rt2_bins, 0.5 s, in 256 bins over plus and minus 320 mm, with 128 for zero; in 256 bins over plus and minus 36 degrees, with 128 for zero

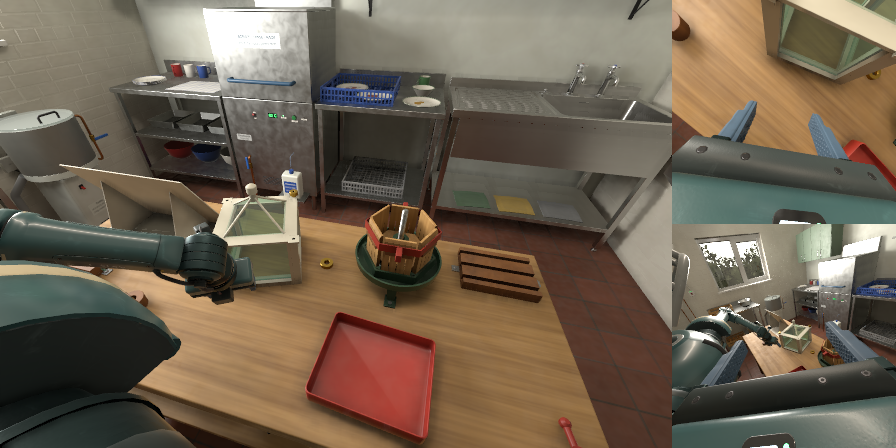R 310 -199 611, 27 96 -7, 96 -27 4, 110. L 337 434 165, 33 34 -88, 70 -71 -1, 74. Base. Head 30 38. Camera 104 43 650, 68 39 -61, 50 -87 0

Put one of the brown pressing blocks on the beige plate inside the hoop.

0 128 128 128 128 128 128 0 107 169 114 131 126 160 84 128 128 128 128 128
